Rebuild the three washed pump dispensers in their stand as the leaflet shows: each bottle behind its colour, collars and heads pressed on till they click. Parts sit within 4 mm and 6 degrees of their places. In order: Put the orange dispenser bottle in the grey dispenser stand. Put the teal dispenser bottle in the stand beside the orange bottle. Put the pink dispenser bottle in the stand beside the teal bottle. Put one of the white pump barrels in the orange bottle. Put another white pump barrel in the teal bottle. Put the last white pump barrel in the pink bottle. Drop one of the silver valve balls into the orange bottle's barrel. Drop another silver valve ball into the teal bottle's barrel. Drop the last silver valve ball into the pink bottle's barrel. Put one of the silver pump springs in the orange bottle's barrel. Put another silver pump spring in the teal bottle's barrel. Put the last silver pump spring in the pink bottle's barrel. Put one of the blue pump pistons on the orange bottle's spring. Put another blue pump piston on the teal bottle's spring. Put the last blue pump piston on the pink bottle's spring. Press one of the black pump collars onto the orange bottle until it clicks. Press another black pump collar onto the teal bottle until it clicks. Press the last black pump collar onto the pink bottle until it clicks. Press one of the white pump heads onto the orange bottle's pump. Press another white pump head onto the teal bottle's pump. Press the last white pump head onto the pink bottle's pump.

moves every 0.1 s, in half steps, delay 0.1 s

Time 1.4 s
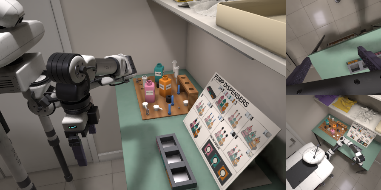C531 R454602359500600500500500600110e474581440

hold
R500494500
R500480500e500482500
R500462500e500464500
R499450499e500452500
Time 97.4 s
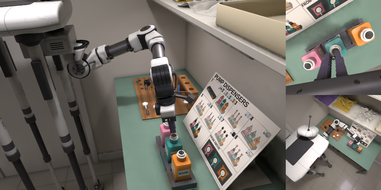C531 R518633408517599499490500400011e500570499

R506508495
R509514489
R508518490
R506516495500500500511
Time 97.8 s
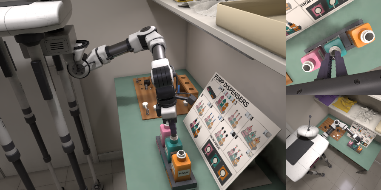C531 R519635407517599498490500400011e501571498

R503510497
R500504500
hold
hold
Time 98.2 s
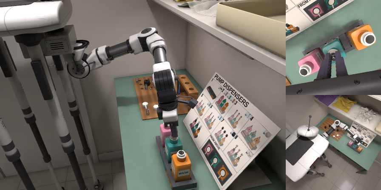C531 R519637406517599498490500400017e501572497

hold
hold
hold
hold
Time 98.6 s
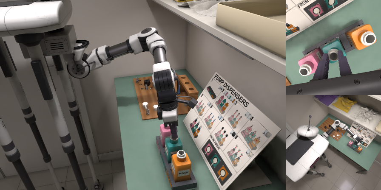C531 R519637406517599498490500400022e501572498

R497480503
R492460512
R487460536500496500500
R485478564500492503504
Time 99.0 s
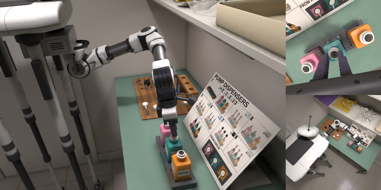C531 R519633407517599498490500400022e501570499

R486498591501488504500
R487510608501486504500
R484518617501486504500
R484518617500486506500e469510609
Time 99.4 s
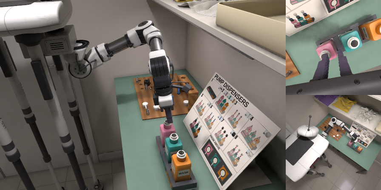C531 R516631424516599500498500400026e497567514

R483520615500486506500
R486520615500486506500
R486518615501486504500
R484518617501486504500
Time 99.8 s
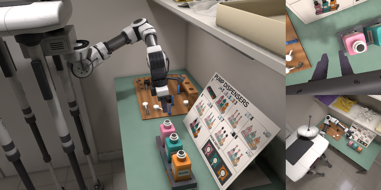C531 R513635448512599501507500400026e490569536

R484520617501484504500
R486520615498484504500
R484520614498486504500
R484520614500486506500e415518579
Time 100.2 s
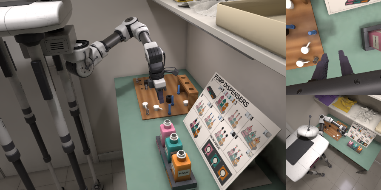C531 R510639471510599502518500402026e476571556

R484518617501486504500e411520572
R486518615501486504500
R486520615500486503500
R486520615498486504500
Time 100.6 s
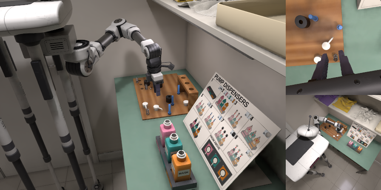C531 R508643495507600502528500404026e457575572

R486520615498486504500
R486518615500486503500
R483520615500486503500
R483518615498484504500
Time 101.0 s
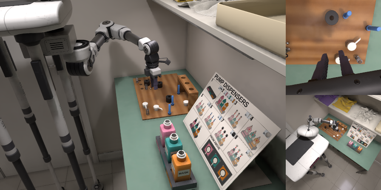C531 R505647518504600501537500407026e437578581

R486520615500484506500e426520516
R487524614501486504500
R487532608500488503500
R487542598500488503500
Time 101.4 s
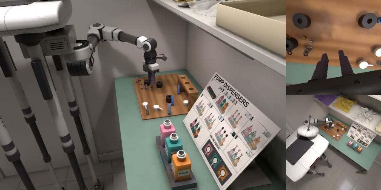C531 R502651542501600501547500411026e422582584

R491550570499490501500
R494552541
R498534515500498500500
R500512506
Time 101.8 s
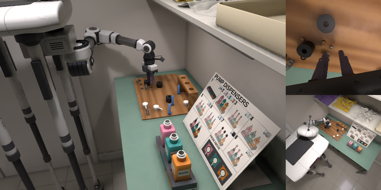C531 R500661557500600499552499415026e415587585

hold
hold
R501514499
R503528500
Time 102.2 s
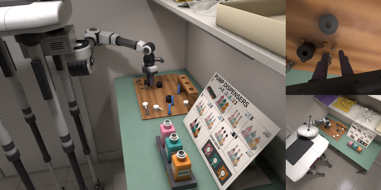C531 R500662558500600500552500415026e415588585

R501530501
R501524501
R500520500
R500520500
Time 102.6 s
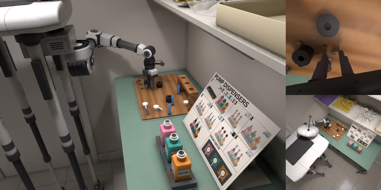C531 R500668558500600500552500415026e416590586

R500522500
R500520500
R500512500
hold
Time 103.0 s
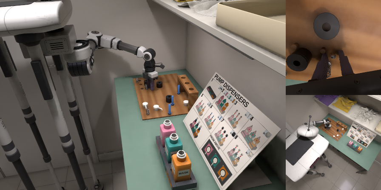C531 R500672558500600500552500415026e416593586

hold
R500500500500500500483
hold
hold
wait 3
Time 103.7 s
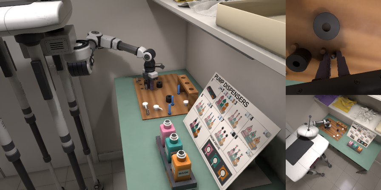C531 R500672558500600500552500415011e416593586

hold
hold
R504478496
R511458485
R513450458
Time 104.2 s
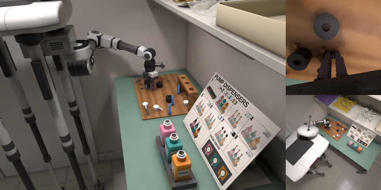C531 R501670558500600500552500415011e416592586

R513456428
R513462404e547486495
R513468392
R511472387
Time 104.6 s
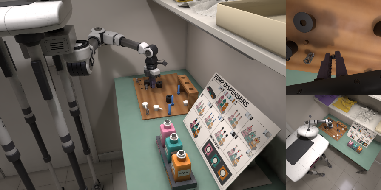C531 R503661542500600500552500415011e423588585

R513472386
R511472387
R513472386
R513472386
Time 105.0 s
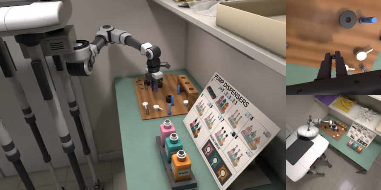C531 R506655519500600500552500415011e438584582

R513472386
R511472387
R511472387e593490445
R513472386500500500500
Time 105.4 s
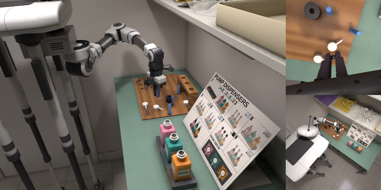C531 R508649493500600500552500415011e462580571

R513472386
R513472386
R514472387
R514472387
